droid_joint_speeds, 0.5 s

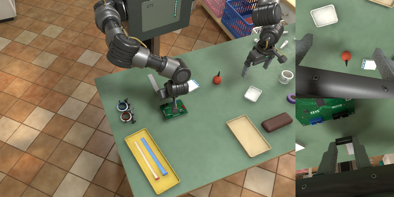R joints 106 12 -123 93 -64 44 -7, 442 -128 939, -50 4 -86, -8 -100 0, 29. L joints 124 21 -125 85 -72 33 149, 586 240 1081, 0 0 -100, 0 -100 0, 110. Torso joints 724. Base. Camera 1130 -540 1965, -55 25 -80, 43 90 -1

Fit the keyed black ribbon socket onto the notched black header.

[-0.10, -0.03, -0.05, -0.09, 0.03, -0.05, -0.05, 0.99, 0.00, 0.00, 0.00, 0.00, 0.00, 0.00, 0.00, 0.00, 0.000, 0.000, 0.000, 0.000]
